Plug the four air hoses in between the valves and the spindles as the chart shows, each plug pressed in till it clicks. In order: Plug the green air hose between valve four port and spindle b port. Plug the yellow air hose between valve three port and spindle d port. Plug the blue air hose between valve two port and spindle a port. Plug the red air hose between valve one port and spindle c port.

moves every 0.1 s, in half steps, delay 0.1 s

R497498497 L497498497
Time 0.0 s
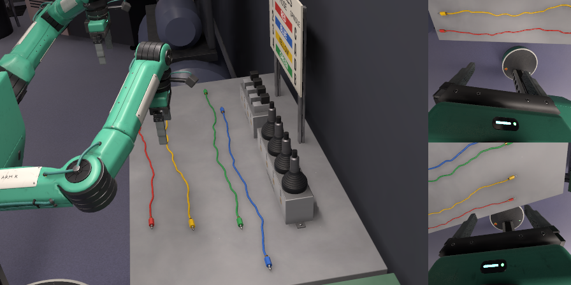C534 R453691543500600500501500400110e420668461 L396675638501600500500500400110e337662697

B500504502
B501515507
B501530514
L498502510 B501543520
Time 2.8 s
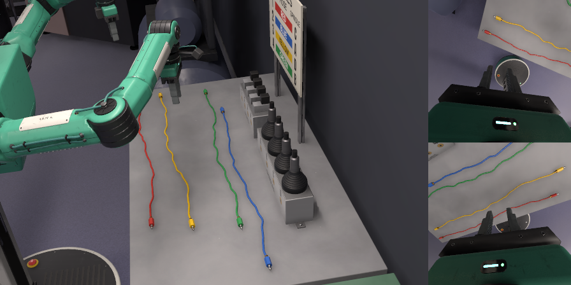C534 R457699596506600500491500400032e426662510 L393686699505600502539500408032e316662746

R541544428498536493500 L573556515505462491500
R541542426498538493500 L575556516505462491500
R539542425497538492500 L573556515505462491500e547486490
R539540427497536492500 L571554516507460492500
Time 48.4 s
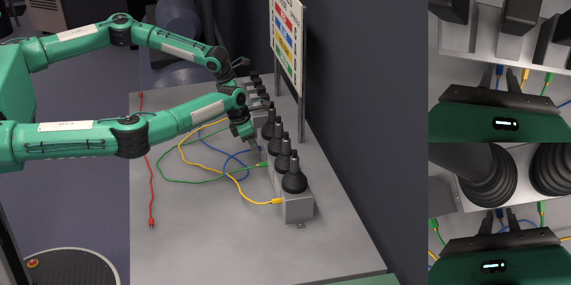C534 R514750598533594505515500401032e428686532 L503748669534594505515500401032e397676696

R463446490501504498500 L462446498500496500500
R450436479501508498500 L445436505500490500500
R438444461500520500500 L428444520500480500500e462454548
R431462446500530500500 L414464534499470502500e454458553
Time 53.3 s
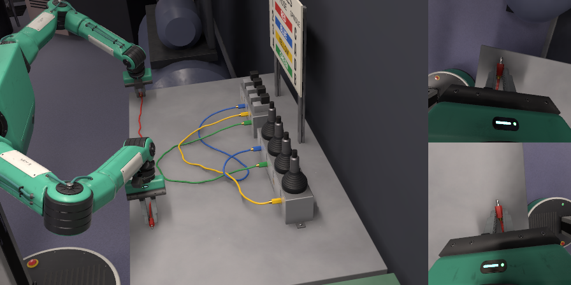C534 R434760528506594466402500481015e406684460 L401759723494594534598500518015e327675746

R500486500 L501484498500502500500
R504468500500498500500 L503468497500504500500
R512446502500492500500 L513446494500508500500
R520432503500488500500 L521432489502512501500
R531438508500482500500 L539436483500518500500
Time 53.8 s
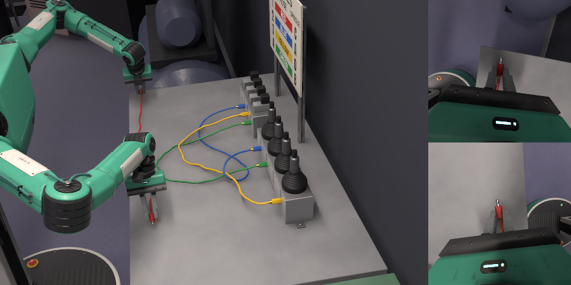C534 R436754529507594466402500479015e406682460 L402753722495594534599500515015e326674746

R539452509500478500500 L549452478500524500500
R537468510500480500500 L544468480500522500500e538476489
R525478507500484500500e508486507 L529478485500516500500e530480490
R509490504e506488507 L512486492e515492495
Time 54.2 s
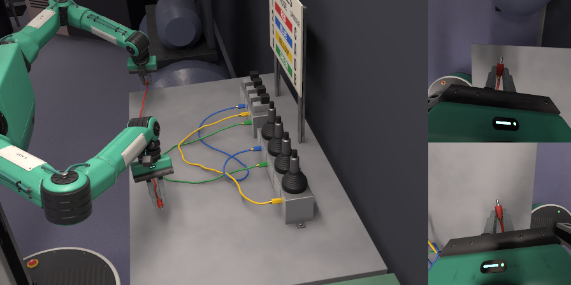C534 R443744531511594468406500466015e407677461 L411743718499594534600501500015e332670744

R502494501
hold
hold
hold
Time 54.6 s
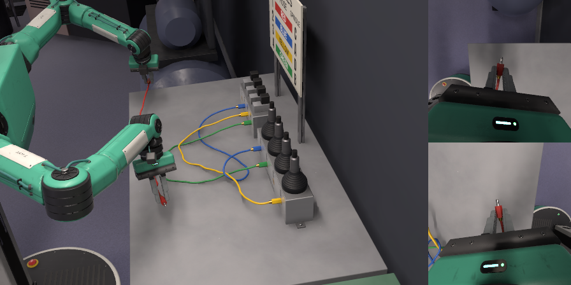C534 R445743531512594468407500463015e407675462 L413741718500594534600501497015e333669744

hold
L498498499
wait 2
R506500500500494500500 L510498495500506500500
R518500503500488500500 L523498490500512500500
R533500508500480500500 L539500481500520500500
R546500513501474498500 L552500475500528500500
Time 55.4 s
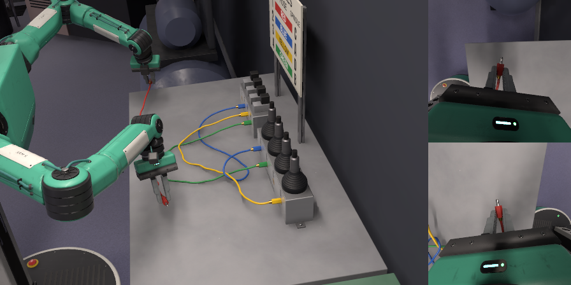C534 R447743531514594468409499459015e408675462 L415741717502594534600501493015e335669743

R556498517501468498500 L563498470501534498500
R559496518501466498500 L568496468501536498500
R559494518502464501500 L570494467498536499500
R559492518502464501500 L570490467498536499500e558484473
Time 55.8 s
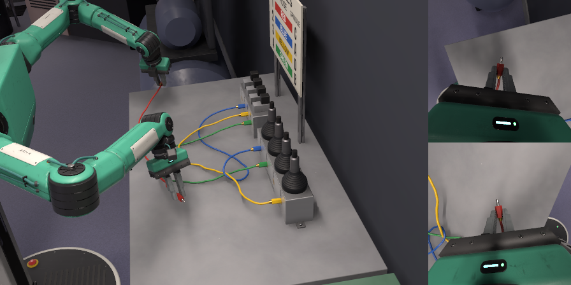C534 R458743535520594472420500441015e410675466 L428742711509594533596501471015e345668740

R559488518501464498500 L570488467501536498500e556486472
R559486518501464498500 L570486467501538498500e551492474
R559484518501464498500 L570486467498538499500e551496473
R561484519501464498500 L570484467498538499500
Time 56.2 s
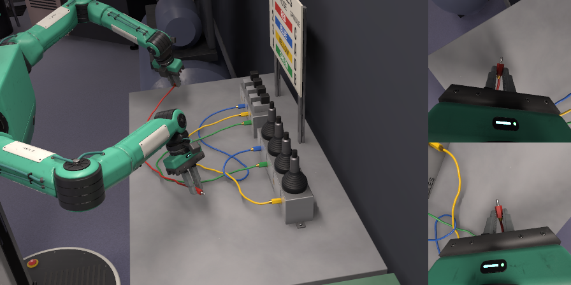C534 R471741539527594479438500422015e413674469 L443740705517594530585501447015e355666735

R559484518500464500500 L570486467501536498500
R559486520500466500500 L570486467501536498500
R559490520501466498500 L571488465499536497500
R559494520503464499500 L569492464498538499500
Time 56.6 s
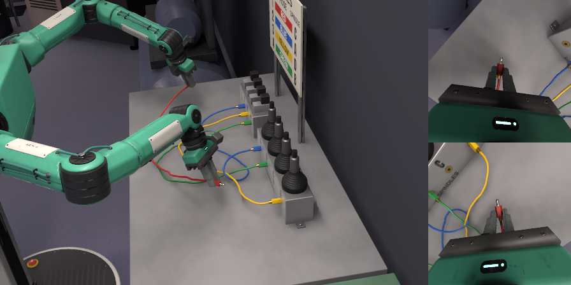C534 R484738543531594486460499408015e415674474 L458737698525594524568501426015e365665730

R559498520503464499500 L569500466500538500500e551506462
R559502520500464500500 L569504466501536498500e549508461
R559512520500464500500 L569512466501536498500e550518459
R557520520501464498500 L567518466498536499500e551526457
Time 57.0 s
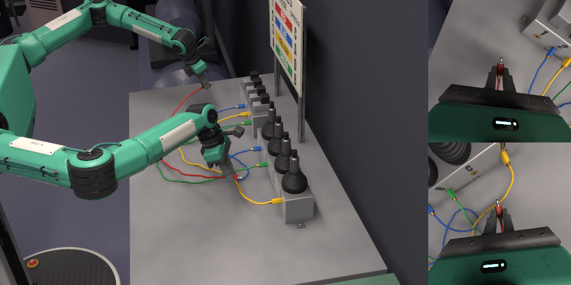C534 R497738547534594495485500401015e418675479 L473737691530594516546501411015e374666723

R553522518501468498500 L563522469498534499500e549524455
R547520516501470498500 L556520472501530498500e544526457
R534516511501476498500 L542516480501524498500
R522510509501484498500 L527510485501516498500
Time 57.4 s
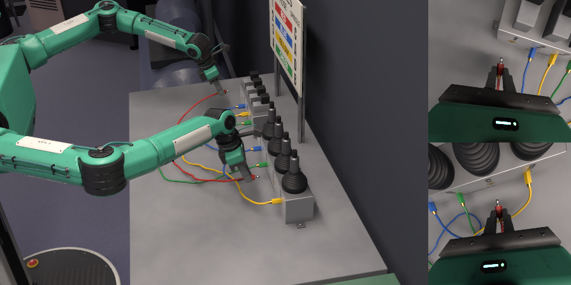C534 R508743551534594503509500400015e421679486 L487742684533594508523500403015e383671714

R509504504 L514502492501508498500
R501500503500498500500
hold
L496498499
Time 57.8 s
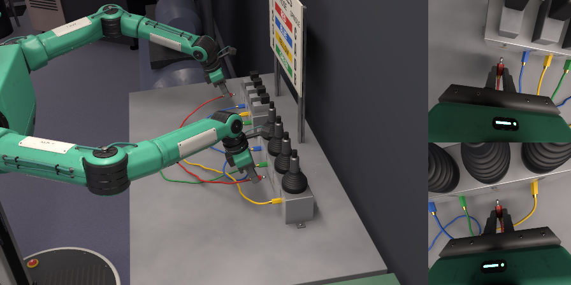C534 R512745552534594506516500401015e422681488 L491743682534594506515500401015e386673712

hold
hold
R498496499
hold
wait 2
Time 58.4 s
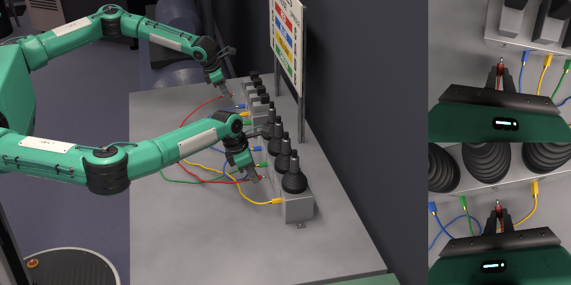C534 R512744553534594506516500401015e422680489 L491744682534594506515500401015e386673712

R500506500 L502504501
R504514501 L504512501500502500500
R508520501 L508520501
R511520500 L512520502498500499500
R510516502 L512514502
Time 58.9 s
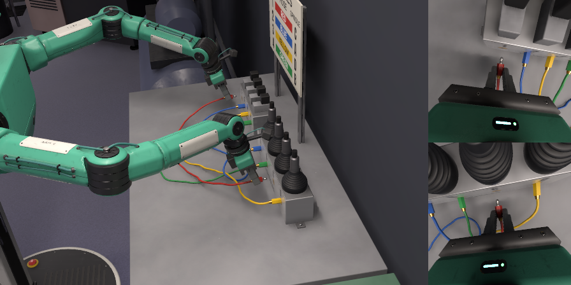C534 R513747553534594506516500401015e423682490 L492746683534594505514500401015e387675711

R512510502 L512506502500500500500
R512502502 L513500501
R513498501500500500500 L513498501
R513498501 L515498501
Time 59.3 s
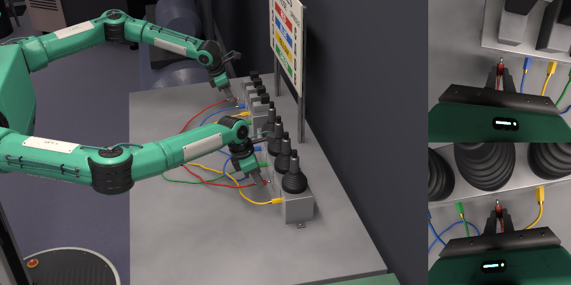C534 R516750553534594505516500401015e424684493 L496748683534594505514500401015e389677708

R512498502 L513498501
R507498503 L508498501
hold
hold
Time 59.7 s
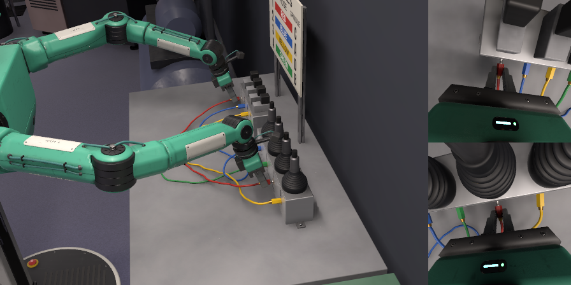C534 R518750553534594505516500401015e425684496 L498748683533594505515500401015e391678706

hold
R510498502 L508498501
R518498503 L518498503
R522498504 L523498502
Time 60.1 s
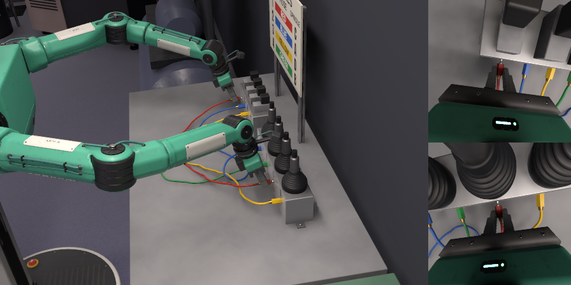C534 R519750554534594505516500401015e425684497 L498748684533594505515500401015e391678705

R522498504 L521498502
L521500502
R514498503
hold
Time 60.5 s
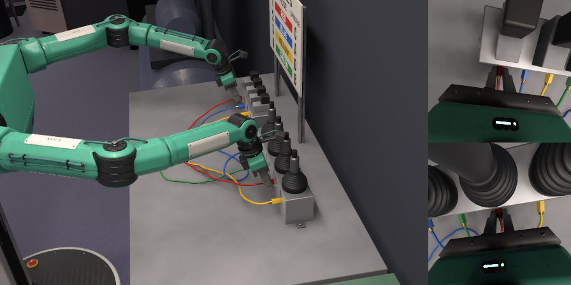C534 R521750554532594505516500401015e426685501 L501748684532595505515500401015e394680702

hold
R506498502 L506498500
R500498500 L501498498e498494506
R496498500 L496498499e496494505
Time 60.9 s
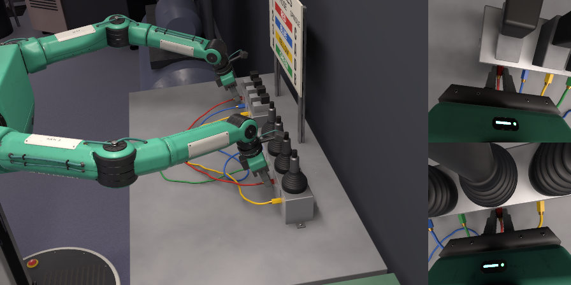C534 R521750554533594505516500401015e426685501 L501748684532594505515500401015e393680702

R494498500 L494498498e499498502
Le501502498
hold
hold
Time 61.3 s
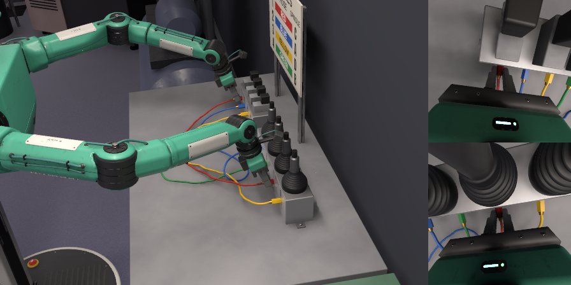C534 R521750554534594505516500401015e426685498 L501749684534594505515500401015e392678704

hold
R494496500499500502525 L494498498500500500525
hold
hold
hold
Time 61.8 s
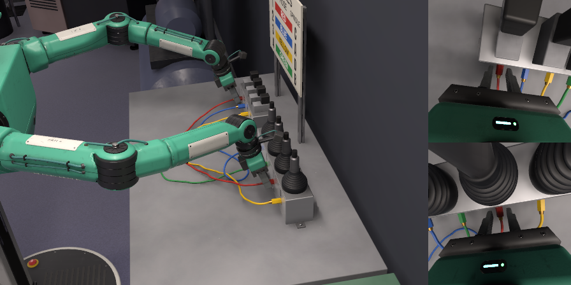C534 R520750554534594505516500401040e425684498 L500749684534594505515500401039e392678704

hold
hold
L498496499
R490486498 L492486499
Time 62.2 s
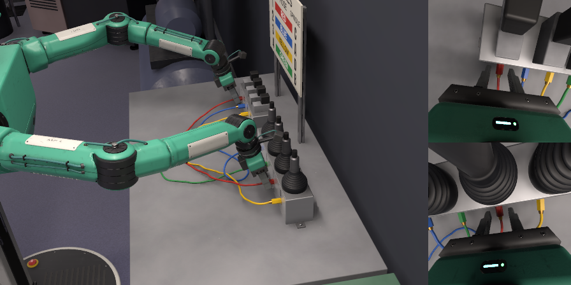C534 R520750554533594505516500401040e425684498 L500749684534594505515500401040e392678704

R482472495 L484472498
R472452494501500498500 L472452496
R464438495 L464438495
R456424492 L457424494e475456527
